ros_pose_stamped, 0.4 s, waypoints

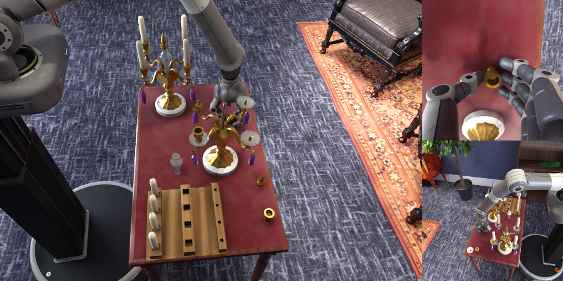R 653 102 38, 5 -1 -100, 95 -29 6, 28, tips 0 -27 176, 30 21 178, 0 25 179, -30 23 178. Base. Camera 421 -699 917, 12 62 -78, 98 -17 2
pose: {position: {x: 0.6527, y: 0.1024, z: 0.0378}, orientation: {x: 0.804, y: 0.594, z: 0.018, w: 0.021}}
gripper: {position: 0.0281}
thumb: {thumb_x: 0.0000, thumb_y: -0.0268, thumb_z: 0.1756}
index: {index_x: 0.0303, index_y: 0.0209, index_z: 0.1779}
middle: {middle_x: 0.0000, middle_y: 0.0246, middle_z: 0.1787}
ring: {ring_x: -0.0303, ring_y: 0.0227, ring_z: 0.1778}
base: {forward: 0.0000, left: 0.0000, turn_left: 0.000}

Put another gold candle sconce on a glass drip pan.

pose: {position: {x: 0.6526, y: 0.1024, z: 0.0379}, orientation: {x: 0.804, y: 0.594, z: 0.018, w: 0.021}}
gripper: {position: 0.0218}
thumb: {thumb_x: 0.0000, thumb_y: -0.0218, thumb_z: 0.1746}
index: {index_x: 0.0303, index_y: 0.0175, index_z: 0.1771}
middle: {middle_x: 0.0000, middle_y: 0.0211, middle_z: 0.1771}
ring: {ring_x: -0.0303, ring_y: 0.0195, ring_z: 0.1770}
base: {forward: 0.0002, left: 0.0000, turn_left: 0.000}
